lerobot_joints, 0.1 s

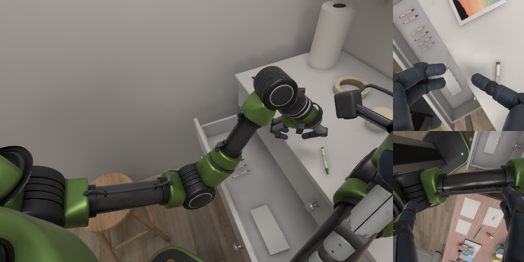R joints 23 78 119 -3 108 2, 257 -290 1090, -23 11 -97, 86 -44 -25, 126, tips 0 -75 146, 12 74 147, -12 74 147. L joints -40 53 91 16 -103 143, 579 -196 839, 26 3 -96, 17 -99 2, 35, tips 0 27 130, 12 -25 130, -12 -25 130. Torso joints 249. Camera 117 -207 1361, 53 42 -74, 48 -87 -15
{"right_j1.pos": 23.2, "right_j2.pos": 78.3, "right_j3.pos": 119.0, "right_j4.pos": -2.9, "right_j5.pos": 108.5, "right_j6.pos": 1.7, "right_grip.pos": 100, "right_thumb_x.pos": 0.0, "right_thumb_y.pos": -74.8, "right_thumb_z.pos": 145.6, "right_index_x.pos": 11.5, "right_index_y.pos": 73.6, "right_index_z.pos": 146.7, "right_middle_x.pos": -11.5, "right_middle_y.pos": 73.6, "right_middle_z.pos": 146.7, "left_j1.pos": -39.6, "left_j2.pos": 53.3, "left_j3.pos": 91.3, "left_j4.pos": 16.4, "left_j5.pos": -103.2, "left_j6.pos": 143.4, "left_grip.pos": 27, "left_thumb_x.pos": 0.0, "left_thumb_y.pos": 26.7, "left_thumb_z.pos": 129.7, "left_index_x.pos": 11.5, "left_index_y.pos": -25.1, "left_index_z.pos": 130.5, "left_middle_x.pos": -11.5, "left_middle_y.pos": -25.1, "left_middle_z.pos": 130.5, "t1.pos": 249.4}

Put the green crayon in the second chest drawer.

{"right_j1.pos": 23.2, "right_j2.pos": 78.3, "right_j3.pos": 119.0, "right_j4.pos": -2.9, "right_j5.pos": 108.4, "right_j6.pos": 1.7, "right_grip.pos": 100, "right_thumb_x.pos": 0.0, "right_thumb_y.pos": -74.8, "right_thumb_z.pos": 145.6, "right_index_x.pos": 11.5, "right_index_y.pos": 73.6, "right_index_z.pos": 146.8, "right_middle_x.pos": -11.5, "right_middle_y.pos": 73.6, "right_middle_z.pos": 146.8, "left_j1.pos": -42.8, "left_j2.pos": 62.4, "left_j3.pos": 74.2, "left_j4.pos": 17.1, "left_j5.pos": -97.5, "left_j6.pos": 153.4, "left_grip.pos": 28, "left_thumb_x.pos": 0.0, "left_thumb_y.pos": 26.9, "left_thumb_z.pos": 129.7, "left_index_x.pos": 11.5, "left_index_y.pos": -25.4, "left_index_z.pos": 130.6, "left_middle_x.pos": -11.5, "left_middle_y.pos": -25.3, "left_middle_z.pos": 130.6, "t1.pos": 249.3}
